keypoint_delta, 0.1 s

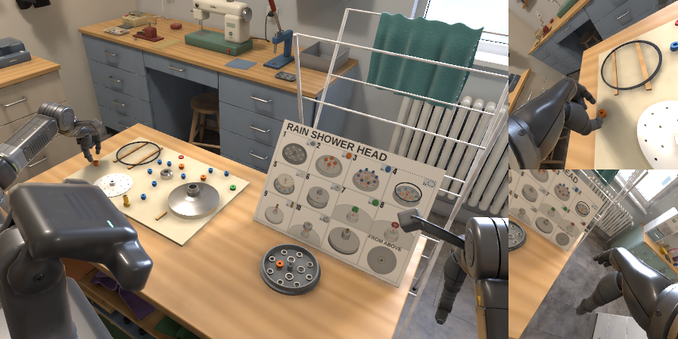R 329 493 374, 0 100 0, 55 0 84, 96, tips 15 -12 123, 21 106 124, 4 106 125, -13 107 122, -28 104 102. L -508 698 1030, -1 100 0, -12 0 -99, 18, tips 15 -24 124, 15 -71 126, 7 -43 74, -10 -40 66, -21 -39 59. Base. Camera 748, 2 58 81, 100 -3 0

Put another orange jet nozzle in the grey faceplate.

R500500500 L500504499502501505500501496t500500500i500500500m500500500r500500500l500500500 B500500500
